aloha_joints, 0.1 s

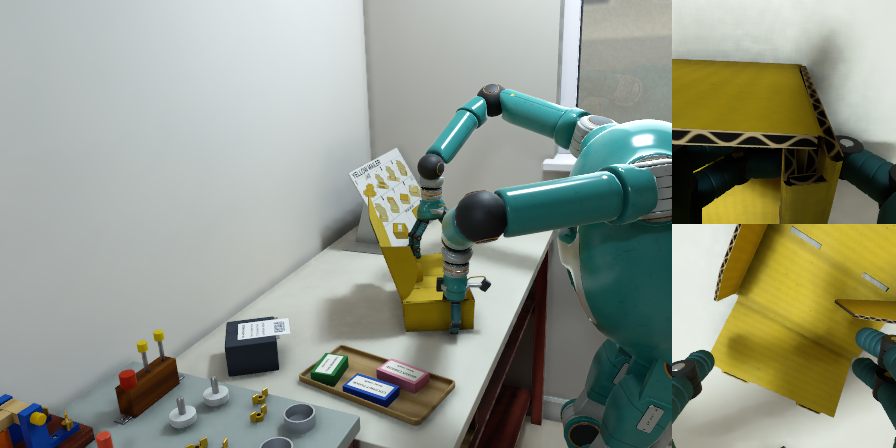R joints 112 67 -113 106 102 -59 15, 458 -237 91, 0 0 -100, 77 64 0, 98, tips 0 -58 145, 12 57 147, -12 57 147. L joints 94 43 -98 109 76 -64 7, 404 74 -2, 7 -1 -100, -13 99 -1, 3, tips 0 15 127, 12 -6 125, -12 -5 127. Torso joints 467. Base. Camera 394 1382 693, 20 -93 -30, -98 -18 -7
[1.638, 0.752, -1.713, 1.900, 1.323, -1.120, 0.118, 0.03, 0.000, 0.015, 0.127, 0.012, -0.006, 0.125, -0.012, -0.005, 0.127, 1.946, 1.162, -1.977, 1.854, 1.773, -1.032, 0.265, 0.78, 0.000, -0.058, 0.145, 0.012, 0.057, 0.147, -0.012, 0.057, 0.147, 0.467, 0.000, 0.000, 0.000]

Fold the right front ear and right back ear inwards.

[1.621, 0.734, -1.735, 1.898, 1.276, -1.114, 0.149, 0.00, 0.000, 0.000, 0.121, 0.012, 0.002, 0.124, -0.012, 0.003, 0.124, 1.944, 1.198, -1.999, 1.911, 1.734, -1.008, 0.528, 0.78, 0.000, -0.059, 0.146, 0.012, 0.058, 0.147, -0.012, 0.057, 0.147, 0.466, 0.000, 0.000, 0.000]
